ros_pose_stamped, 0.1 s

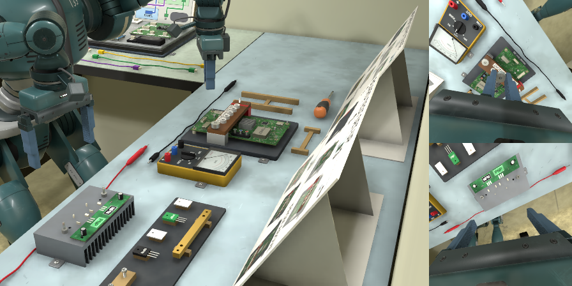R 451 -262 959, 0 0 -100, 0 -100 0, 110. L 442 177 948, 0 0 -100, -72 70 0, 19. Base. Camera 1192 -788 1413, -54 71 -46, 80 61 0
right_pose: {position: {x: 0.4511, y: -0.2615, z: 0.9590}, orientation: {x: -1.000, y: 0.000, z: 0.000, w: 0.001}}
right_gripper: {position: 0.1100}
left_pose: {position: {x: 0.4418, y: 0.1772, z: 0.9483}, orientation: {x: 0.388, y: -0.921, z: 0.001, w: 0.002}}
left_gripper: {position: 0.0187}
base: {forward: 0.0000, left: 0.0000, turn_left: 0.000}

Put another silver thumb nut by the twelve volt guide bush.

right_pose: {position: {x: 0.4512, y: -0.2615, z: 0.9594}, orientation: {x: -1.000, y: 0.000, z: 0.000, w: 0.000}}
left_pose: {position: {x: 0.4408, y: 0.2349, z: 0.9403}, orientation: {x: 0.535, y: -0.845, z: 0.001, w: 0.002}}
left_gripper: {position: 0.0000}
